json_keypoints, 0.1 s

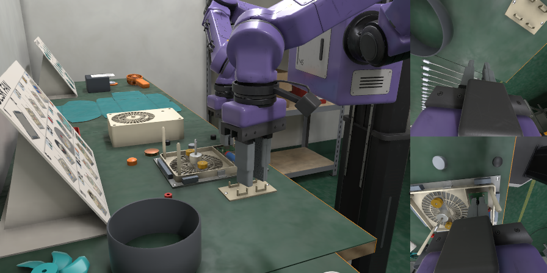R 397 94 847, 0 0 -100, -96 -29 0, 5. L 441 459 918, 0 0 -100, -89 -46 0, 22. Base. Camera 606 964 1163, -16 -93 -32, -98 17 -1
{"right": {"points": [396.5, 93.6, 967.2, 408.5, 97.1, 847.3, 384.8, 89.9, 847.2]}, "left": {"points": [441.4, 459.5, 1037.5, 422.4, 449.7, 917.5, 460.0, 469.0, 917.5]}, "base": [0.0, 0.0, 0.000]}

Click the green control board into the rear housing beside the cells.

{"right": {"points": [396.5, 93.3, 959.4, 406.3, 96.1, 839.4, 387.1, 90.3, 839.3]}, "left": {"points": [441.5, 459.3, 1037.5, 422.5, 449.6, 917.6, 460.1, 468.9, 917.5]}}
